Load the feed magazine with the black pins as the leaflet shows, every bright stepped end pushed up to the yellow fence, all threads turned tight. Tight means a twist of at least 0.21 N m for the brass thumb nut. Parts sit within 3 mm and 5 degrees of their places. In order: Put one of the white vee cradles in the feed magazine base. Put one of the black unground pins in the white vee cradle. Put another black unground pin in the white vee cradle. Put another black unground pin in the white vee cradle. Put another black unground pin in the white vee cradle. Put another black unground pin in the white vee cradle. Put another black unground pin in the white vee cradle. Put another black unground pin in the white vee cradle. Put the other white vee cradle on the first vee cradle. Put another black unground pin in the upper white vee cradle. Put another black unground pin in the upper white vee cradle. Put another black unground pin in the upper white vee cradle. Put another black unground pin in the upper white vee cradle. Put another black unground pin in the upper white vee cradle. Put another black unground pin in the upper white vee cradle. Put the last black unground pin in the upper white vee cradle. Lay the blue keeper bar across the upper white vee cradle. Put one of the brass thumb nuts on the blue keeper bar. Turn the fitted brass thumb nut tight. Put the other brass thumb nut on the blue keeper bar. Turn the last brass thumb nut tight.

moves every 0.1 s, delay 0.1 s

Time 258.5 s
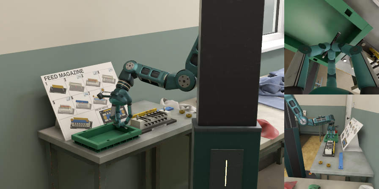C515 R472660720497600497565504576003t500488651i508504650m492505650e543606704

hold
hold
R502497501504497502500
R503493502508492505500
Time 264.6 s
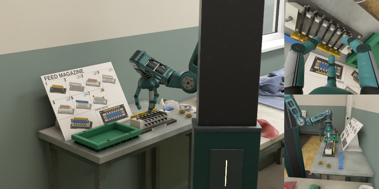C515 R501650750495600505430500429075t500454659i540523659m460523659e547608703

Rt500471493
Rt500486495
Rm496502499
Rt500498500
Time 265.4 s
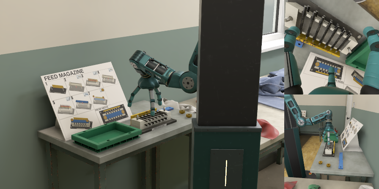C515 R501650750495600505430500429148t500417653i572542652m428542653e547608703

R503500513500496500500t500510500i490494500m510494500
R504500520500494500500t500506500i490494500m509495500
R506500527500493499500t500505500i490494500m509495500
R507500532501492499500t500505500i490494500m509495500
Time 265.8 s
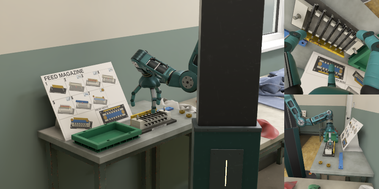C515 R503650756494600504434499425121t500431653i559534653m440534653e547608704

R508500535501491499500t500506500i490494500m509495500
R507499536501491500500t500507500i490494500m509495500
R507500536501491500500t500508500i490494500m510494500
R508500536501491500500t500508500i490494499m510494500
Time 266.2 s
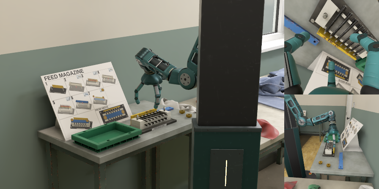C515 R506650771495600504444501417097t500439653i546527652m451528653e547606710

R508500535501491500500t500508500i490494494m510494498
R508501535501491500500t500508500i491495491m510494492
R507504533501491499500t500508500i495497494m506497495
R507508532500492499500t500511495i498499496m504497493
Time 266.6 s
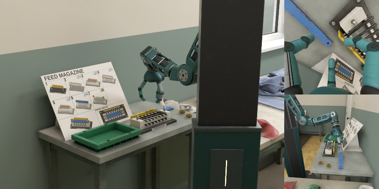C515 R509650785495600504455501411070t500449653i533519645m465520648e546604717

R506514530500492498500t500512491
R505519528499492498500t500503500i497498498m504498496
R505522524499493498500i500500499m500500499
R505522522499494498500t500503497m501500500
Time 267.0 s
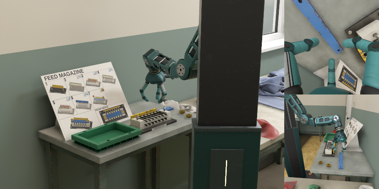C515 R511657797498600501466500406059t500458649i531518643m469518643e545600725

R504519518499496498500t500507495i497498499m503498499
R502514514499497499500t500509495i493496498m507496498
R502509509t500500498i501501501m499501501
R501505505t500498498m496502501
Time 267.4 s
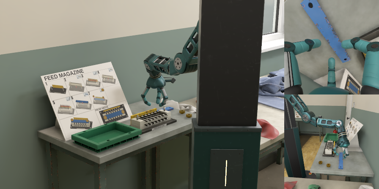C515 R513664804500600499471499404049t500466645i528516641m473516642e543595732

R500503501501500500500
R500501500
hold
Rt500501499
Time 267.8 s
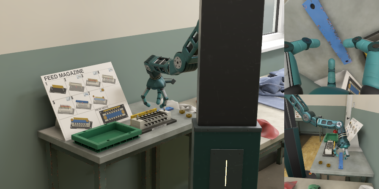C515 R513665805500600500472500404058t500463643i532519643m468519643e543594734

Rt500500499
R500502500t500499500
R500506500t500499501
R500512500
R500517500
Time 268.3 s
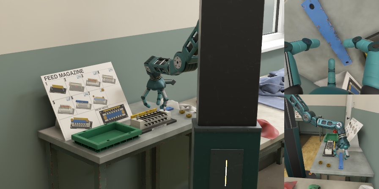C515 R513667805500600500471500404058t500462643i532519643m468519643e543594734

R500518501
R500515501
R500510500
R500505500
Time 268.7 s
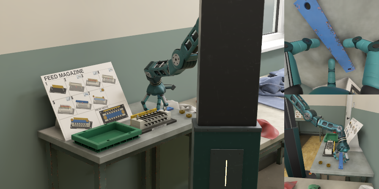C515 R513673805500600500471500404058t500462644i532519643m468519643e541591736

R500503499
hold
hold
R500504499t500503497i497498495m504498495
R500506499t500509493i492495493m508495493
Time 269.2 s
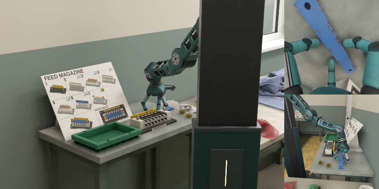C515 R513673805500600501471501404058t500463643i532519643m468519643e541591737

R500506498t500511494i490494494m510494494
R500505499t500508497i501501501m509495498
R500503499m501500499
R500503499t500504499
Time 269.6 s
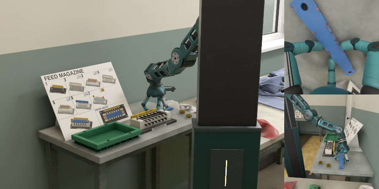C515 R513675805500600500472500404041t500472637i527516638m476514637e540590738

R501504499t500504499
Rt500506499
hold
hold
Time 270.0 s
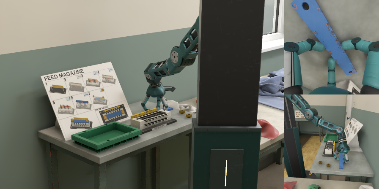C515 R512675805500600500472500404041t500475637i529516638m476514636e540589739

hold
R502503498
R502501498
R501496498t500499499i498499500m501499500
R501490496t500501497i495497497m504498498
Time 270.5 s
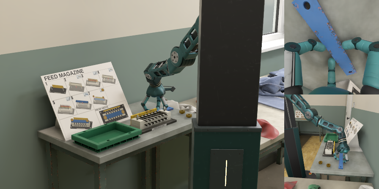C515 R512675805500600500472500404040t500477637i529517638m475514636e540589738

R499480492t500503497i491495495m507496497
R499472486t500505497i491495495m507496496
R497466477m506497498
R496465468t500497502i500500502m498501503
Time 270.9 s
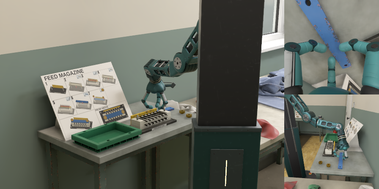C515 R512668802500600500471500404028t500480634i522513635m481511633e543596731

R495469460t500499503i499499503m500500504
R494475454t500501502i498499502m501499503
R493483449t500503501i496498501
R493488447500500499500i496498500
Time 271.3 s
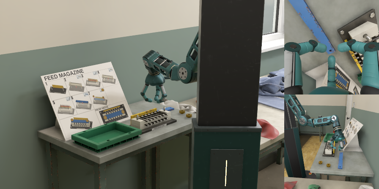C515 R510655787499600501472501404026t500480636i520512636m482510636e547604719

R493493446502500499500t500502499i497498498m503498498
R493495448503500499500t500501500i498499500m501500500
R494497456504500498500
R495499465503500498500t500499501
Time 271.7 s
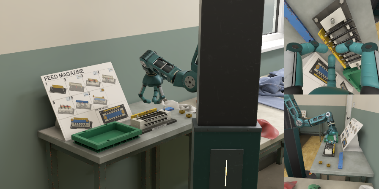C515 R508651766500600504472504404019t500482636i516509635m485509636e552609705

R497500477502500499500
R498501488
R499500496
hold
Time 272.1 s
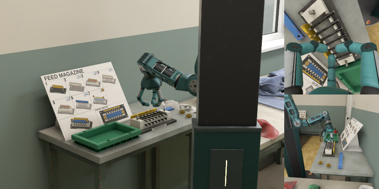C515 R506651755502600508472508404020t500481637i516509637m485509636e554610700

R500500500
hold
Rt500498500i502501500m497502500
R501497501501503504500t500492500i507504500m492504500
R502493503502506508500t500487500i512507500m488507500
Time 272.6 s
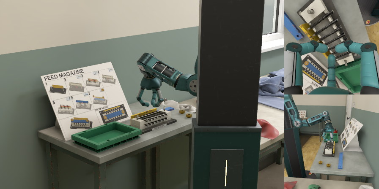C515 R506651755502600508472508404021t500481637i516509637m484509636e554610700

R503490506502511512500t500486505i514508507m486508507
R504490508502516515500t500490505
R504493511501521517500
R504496513500525519500
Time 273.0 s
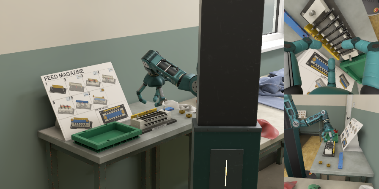C515 R507647757488599511457505410053t500465641i530517642m470518642e558611699

R504498513499529520500
R505500513499532521500
R504500513499535522500
R504501512498538522500t500499501
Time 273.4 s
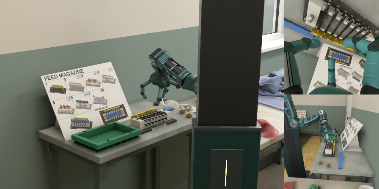C515 R508646763467592520426488433056t500464642i532518643m468518643e561612698

R504501512498540522500
R504501513498542522500
R503501513498543522500
R502501513498544521500
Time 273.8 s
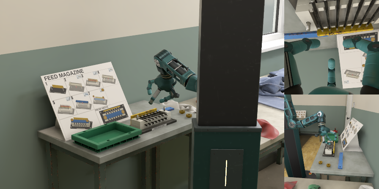C515 R509646768456580540410460481057t500463643i532518643m468518643e563612697

R502500513498545520500
R501500513498546519500
R501500513498547518500
R501500513498548517500
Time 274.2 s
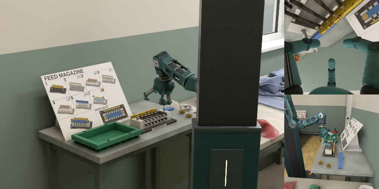C515 R510646774468570564431436535057t500463643i532518643m468518643e562612699

R501499513498548516500
R501500514499549516500
R501500515499550517500
R501499515498551517500
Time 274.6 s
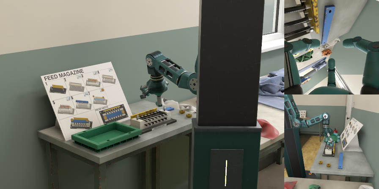C515 R511646780500567574484427566057t500463643i532518643m468518643e555610705

R502499515498552518500
R502499515498553520500
R503499515498553523500
R503498516499552525500
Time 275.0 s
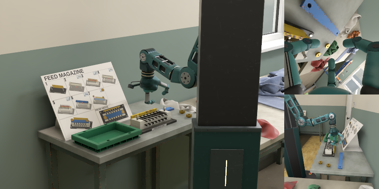C515 R513646786533573560550433555057t500463643i532518643m468518643e547605714

R504499515500551528500
R505499515501549530500
R505499515501546531500
R505500514501542531500
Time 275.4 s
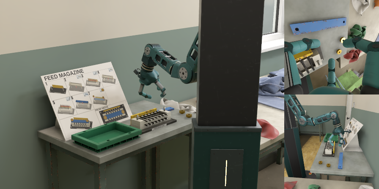C515 R514646791535588532593463500057t500463643i532518643m468518643e548603721

R505506514500538528500
R505514513498533524500
R504524512494528519500
R504532511491523514500
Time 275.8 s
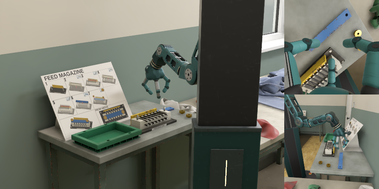C515 R515649797512598518586499449057t500463643i532518643m468518643e554605721

R502533510490518508500
R502530508490513504500
R501521505494508502500
R501512503
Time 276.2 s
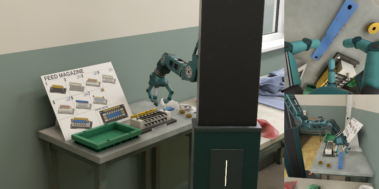C515 R516661800501600502569501427057t500463643i532518643m468518643e555602726

R500505500500501500500
hold
R500499500
hold
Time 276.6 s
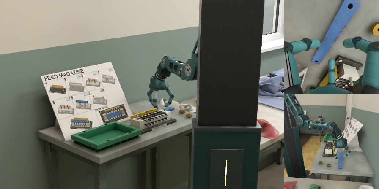C515 R516665801500600500566500425057t500463643i532518643m468518643e554601728

hold
R500500500
R500502500
R500506500
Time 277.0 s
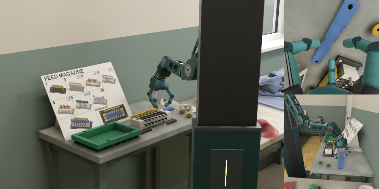C515 R516665801500600500566500425057t500463643i532518643m468518643e554601728

R500511500
R500517500
R500519500
R500516500
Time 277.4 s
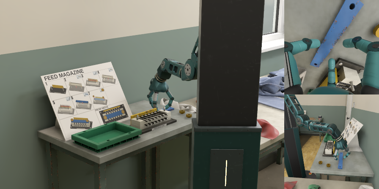C515 R516669801500600500566500425057t500463643i532518643m468518643e554601729

R500511500
R500506500
R500504499
hold
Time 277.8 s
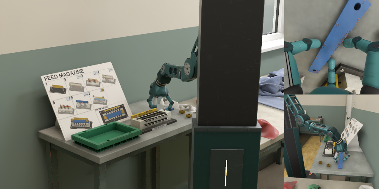C515 R516673801500600500566500425057t500464643i532518643m468518643e554600730

Rt500499501
Ri501501500
hold
Rt500503496i496498494m505497494
R500505499t500510494i491495494m509495494
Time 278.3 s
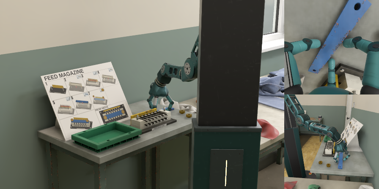C515 R516673801500600500566500425057t500464643i532518643m468518643e554600730

R501506499t500511495i490494495m510494495
R500504500t500506498i491495498m508495498
R501504499t500494504i494497499m497502500
R501505499t500494504i494497499
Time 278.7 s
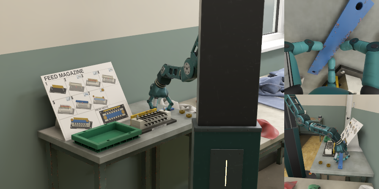C515 R516675801500600500566500425041t500470638i525514638m476514638e554600730

Rt500498501i497498498m504498498
Rt500502500i495497497m509495496
Rt500505499i493496495m512493495
hold
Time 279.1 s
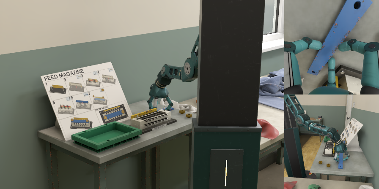C515 R516675801499600501566501425039t500467638i522512637m477513636e554600730

Ri494496496m506496497
Ri495496497
Ri495496497m505496497
Ri496496497m505496497
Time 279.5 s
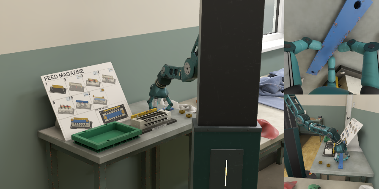C515 R516675801499600501566501425036t500467638i520512636m480512636e554600730

Ri496496497m504496497
Ri496495497m504496497
R501502499i496495497m504495497
R501498499i496495497m504495497
R502493499t500506499i497495497m504495497
R506484499499501500500i498495497m503495497
R513474498500503500500i494497497m505497497
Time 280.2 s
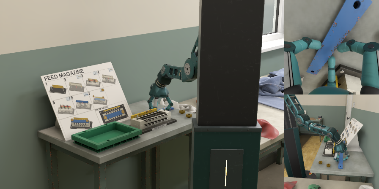C515 R516674801500600500566500425036t500466639i519511636m481511635e554601729

R522469495500505500500
R530466494500507500500
R532467494500507500500
R529472495500506499500
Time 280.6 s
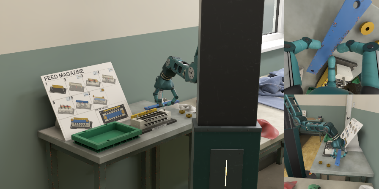C515 R524663799499600500561500421034t500466640i518511635m482511635e559604724

R522481496499504499500
R513488497
R507494499
R502497500500500500500
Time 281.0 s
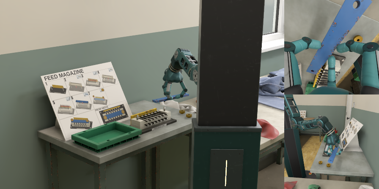C515 R534654798500600500556500417034t500466640i518510635m482511635e562606720

R500499500
hold
hold
B499500503
B498500511
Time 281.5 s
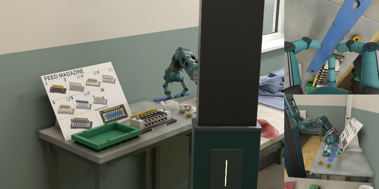C515 R534654797500600500556500417034t500466640i518510635m482511635e563606720

B496500524
B493500538
R499499499 B491500550
R498499498 B489499561
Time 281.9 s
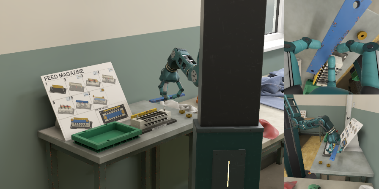C515 R527654794500600500561500421034t500466640i518510635m482511635e559606718

B487499569
B486499575
B485499579
B485499582
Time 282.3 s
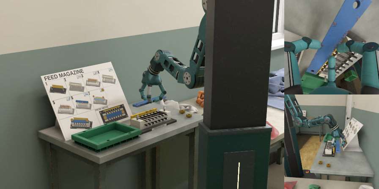C515 R504654778500600500575500434034t500466640i518510635m482511635e551606710

B485499582
B485499579
B486499575
B487499568
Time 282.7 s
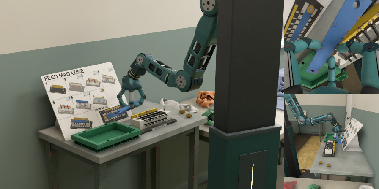C515 R481654753500600500588500453034t500466640i518510635m482511635e542606698

B489499559
B491499548
B493500536
B496500524
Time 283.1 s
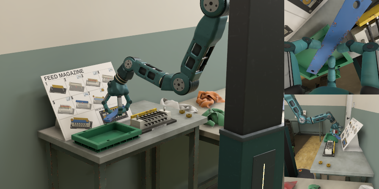C515 R468654731500600500595500469034t500466640i518510635m482511635e538606688

R501500502i496497496m503497497 B498500511
Ri496497496m503497497
Ri496497496m503497497
Ri497497497m503497498
